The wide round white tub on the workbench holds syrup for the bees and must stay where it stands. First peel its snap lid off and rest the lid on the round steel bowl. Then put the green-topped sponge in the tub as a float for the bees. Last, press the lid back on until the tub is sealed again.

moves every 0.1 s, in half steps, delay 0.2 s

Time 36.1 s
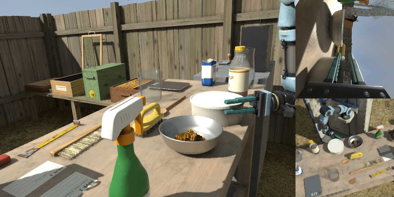C517 R559563417401500485500400500024e608475417

R504474478503500486500
R503456490505500474476
R501460510505502468500
R499474532504506466500
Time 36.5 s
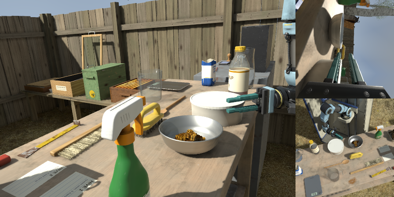C517 R560558413402510485490401498021e608465407

R497486550504508466500
R498494558504510466500
R497498562504510464500
R497498562504510466500
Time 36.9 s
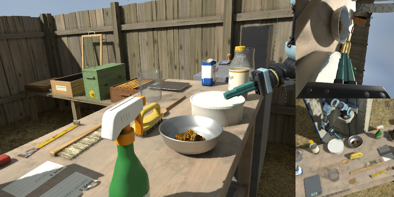C517 R559555423407535491465406497000e605453391

R499500562503510468500
R497506562501510472500
R496520554500506482500
R496530542
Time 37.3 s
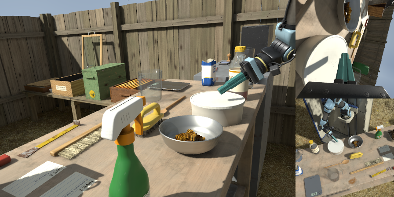C517 R559555437418557498443418499000e602449384

R498530522
R499526506
R500522498
R500526498
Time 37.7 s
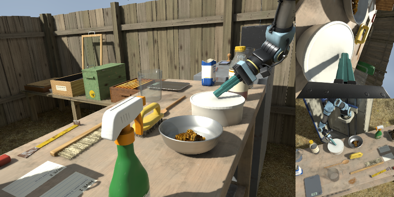C517 R558561443419559498441419499000e599453390

R500534498
R500540498e484516518
R500538498
R500532498
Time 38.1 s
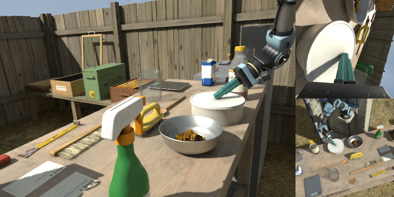C517 R558563443418557499443418499000e599455393

R500516498
R500494498
R500470498
R500448498501500494500
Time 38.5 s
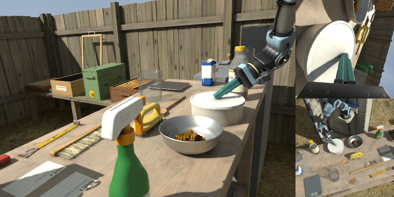C517 R558562443418557498443418499000e599454391

R500458498
hold
hold
hold
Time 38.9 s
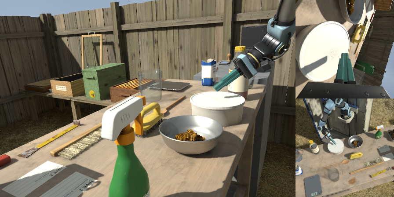C517 R558555443420560499440420499000e600450385

R508472499500500500540
R518446500500500500540
R528434501500500500540
R534434500500500500540
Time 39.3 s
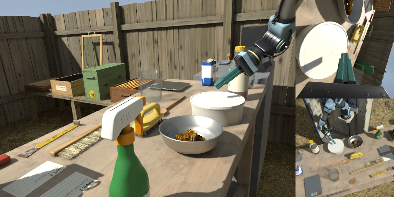C517 R560549443420560499440420499007e602448381

R532442499500500500540
R524456501500500500540
R512476499500500502540
R504494498500500502537
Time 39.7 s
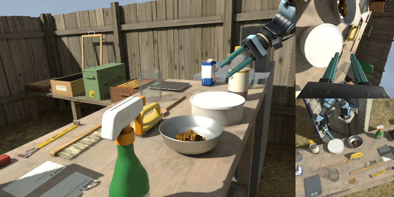C517 R567537443420560499440420499043e606444374

R500500500500500500500
hold
hold
hold
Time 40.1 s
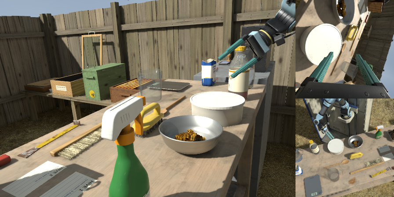C517 R567536443420560499440420499079e606444373

hold
hold
hold
hold
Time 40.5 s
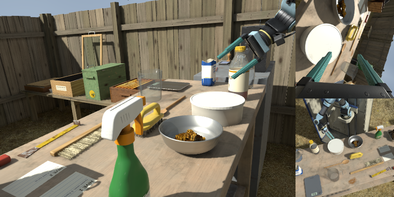C517 R567536443420560499440420499080e606444373

hold
hold
hold
hold
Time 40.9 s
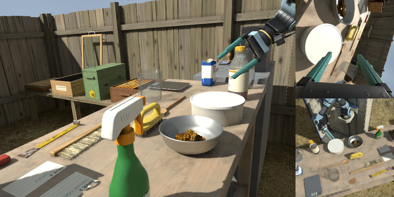C517 R567536443420560499440420499080e606444373

hold
hold
hold
hold
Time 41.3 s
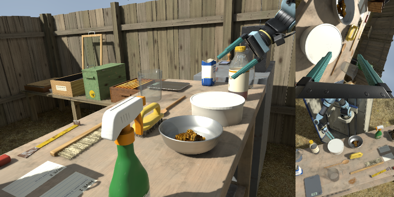C517 R567536443420560499440420499080e606444373

done
